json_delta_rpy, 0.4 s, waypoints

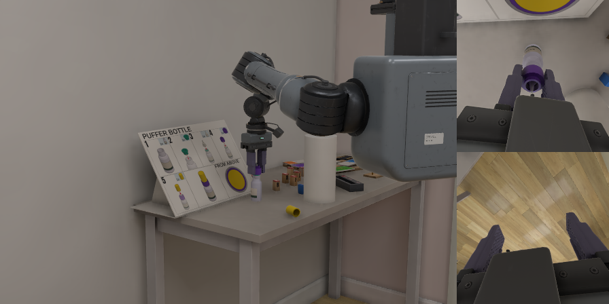R 483 -437 360, 0 0 -100, 0 -100 0, 94. L 637 150 104, 0 0 -100, 32 -95 0, 32. Base. Camera -1174 917 510, 92 -34 -17, -35 -94 0

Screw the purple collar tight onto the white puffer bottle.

{"right": {"position": {"x": -0.1, "y": -0.2, "z": 0.0}}, "left": {"position": {"x": -0.2, "y": 0.2, "z": -2.8}, "rotation": {"roll": 0.1, "pitch": 0.4, "yaw": 0.0}, "grip": 0.29}, "base": {"forward": 0.0, "left": -0.1, "turn_left": 0.0}}
